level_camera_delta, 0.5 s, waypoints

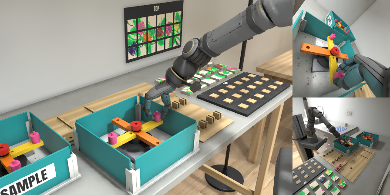R 29 403 712, 0 100 3, -100 0 2, 15, tips 12 24 104, 20 51 105, 5 52 106. Base. Camera 478, 0 43 90, 100 0 0

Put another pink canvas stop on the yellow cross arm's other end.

R500499500500500500508t500495500i500506500m500506500 B500500500
